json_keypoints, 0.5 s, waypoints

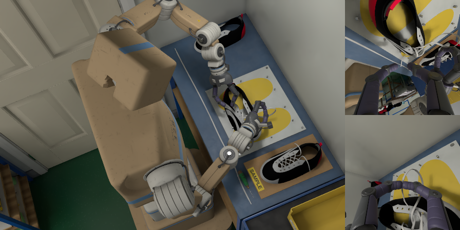R 485 21 112, 75 52 -42, 1 -64 -77, 0, tips 0 -7 131, 0 6 130. L 356 99 119, -1 -57 -82, 78 -51 35, 20, tips 0 19 146, 0 -18 146. Base. Camera 51 -580 1660, 5 43 -90, 92 -37 -12
{"right": {"points": [394.9, -41.3, 161.8, 484.7, 27.0, 119.7, 484.9, 14.2, 104.3], "thumb": [0.0, -6.8, 130.6], "index": [0.0, 6.4, 130.2]}, "left": {"points": [356.8, 167.2, 217.8, 371.5, 88.6, 126.1, 340.0, 109.2, 112.2], "thumb": [0.0, 18.9, 146.3], "index": [0.0, -17.8, 146.4]}, "base": [0.0, 0.0, 0.000]}

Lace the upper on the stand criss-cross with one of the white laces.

{"right": {"points": [380.9, -44.8, 138.3, 476.1, 27.5, 124.0, 479.1, 17.5, 107.0], "thumb": [0.0, -3.5, 128.3], "index": [0.0, 3.1, 128.2]}, "left": {"points": [356.7, 167.0, 218.0, 371.3, 88.3, 126.4, 339.9, 108.8, 112.5], "thumb": [0.0, 18.3, 145.6], "index": [0.0, -18.1, 146.3]}, "base": [0.1, 0.0, 0.000]}
